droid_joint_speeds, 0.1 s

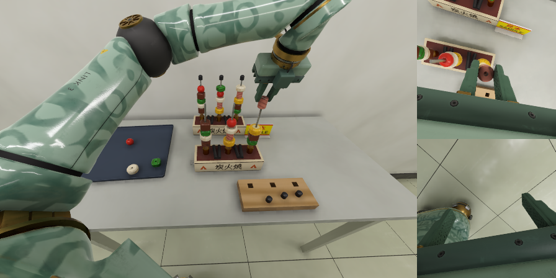R joints 19 63 -42 93 76 -72 44, 368 -434 598, 0 0 -100, 0 -100 0, 110. L joints 124 14 -91 76 -139 127 47, 604 93 1095, 33 22 -92, 54 -84 -1, 25. Torso joints 238. Base. Head 30 42. Camera 182 41 1278, 64 37 -67, 50 -87 0

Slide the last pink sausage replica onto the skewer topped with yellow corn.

[0.00, 0.00, 0.00, 0.00, 0.00, 0.00, 0.00, 0.00, -0.28, 0.06, 0.01, 0.26, -0.12, -0.16, 0.31, 0.82, 0.000, 0.000, 0.000, 0.00, 0.00, 0.00]
